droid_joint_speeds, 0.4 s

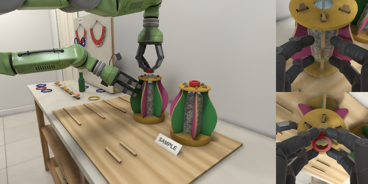R joints -3 39 48 17 133 130 -159, 664 -173 971, 0 0 -100, 41 -91 0, 6, tips 19 -10 145, 18 12 146, -18 14 146, -18 -13 146. L joints -26 -7 49 54 36 -45 74, 624 -135 886, 63 -59 -50, -68 -73 0, 23, tips 18 20 146, 18 -19 146, -18 -20 146, -18 20 146. Torso joints 705. Base. Camera 117 -607 1066, 71 65 -27, 67 -74 1

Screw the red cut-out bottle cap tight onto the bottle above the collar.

[0.00, -0.02, -0.06, 0.04, 0.04, -0.07, 0.04, 1.00, 0.000, 0.000, 0.000, 0.000, 0.000, 0.000, 0.000, 0.000, 0.000, 0.000, 0.000, 0.000, 0.00, 0.00, 0.00, 0.00, 0.00, 0.00, 0.00, 0.82, 0.000, 0.000, 0.000, 0.000, 0.000, 0.000, 0.000, 0.000, 0.000, 0.000, 0.000, 0.000, 0.000, 0.000, 0.000, 0.000]
